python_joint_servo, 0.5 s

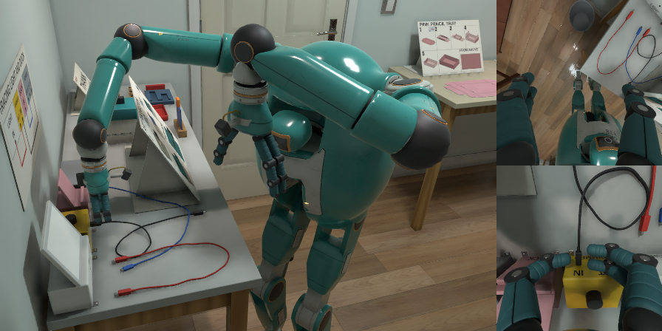R joints 98 64 -112 87 106 -58 -25, 506 -311 59, 0 0 -100, 49 87 0, 21, tips 0 -20 129, 12 18 131, -12 18 130. L joints 99 49 -53 98 -77 110 -16, 427 104 334, 0 0 -100, 0 -100 0, 126, tips 0 75 145, 12 -74 147, -12 -74 147. Torso joints 480. Base. Camera 962 552 757, -66 -55 -51, -66 75 4
right.servo_j([1.719, 1.120, -1.951, 1.514, 1.856, -1.005, -0.441])
right.gripper.move(0.021)
right.move_thumb(0.000, -0.020, 0.129)
right.move_index(0.012, 0.018, 0.131)
right.move_middle(-0.012, 0.018, 0.130)
left.servo_j([1.734, 0.863, -0.927, 1.715, -1.344, 1.928, -0.279])
left.gripper.move(0.126)
left.move_thumb(0.000, 0.075, 0.145)
left.move_index(0.012, -0.074, 0.147)
left.move_middle(-0.012, -0.074, 0.147)
torso.move(0.480)
base.move(0.000, 0.000, 0.000)

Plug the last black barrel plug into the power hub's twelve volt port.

right.servo_j([1.802, 1.135, -2.019, 1.584, 1.887, -0.991, 0.075])
right.gripper.move(0.022)
right.move_index(0.012, 0.019, 0.131)
right.move_middle(-0.012, 0.019, 0.130)
left.servo_j([1.731, 0.863, -0.929, 1.714, -1.345, 1.926, -0.280])
